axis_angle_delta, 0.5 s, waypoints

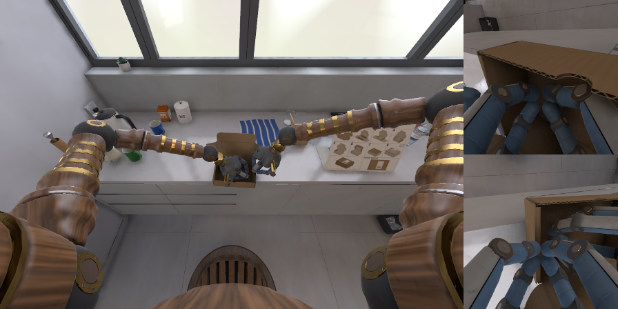R 580 -140 101, 3 34 -94, 75 62 24, 9, tips 0 -14 179, 14 0 179, 0 14 179, -14 0 179. L 589 -75 33, 6 -63 -77, -64 57 -52, 14, tips 0 17 179, 16 0 179, 0 -17 179, -17 0 179. Base. Head 0 52. Camera 114 -1 826, 62 0 -79, 0 -100 0

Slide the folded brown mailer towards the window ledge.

right position: -0.4 -2.8 3.9; rotation: 0.99 0.04 -0.14 0.5; gripper: 2.3; thumb: 0.0 -0.7 0.0; index: 0.7 0.0 0.0; middle: 0.0 0.7 0.0; ring: -0.7 0.0 0.0
left position: 0.6 1.9 0.0; rotation: 0.81 -0.54 0.23 19.1; gripper: 2.7; thumb: 0.0 0.5 0.0; index: 0.6 0.0 0.0; middle: 0.0 -0.6 0.0; ring: -0.6 0.0 0.0
base: 0.0 0.0 0.0
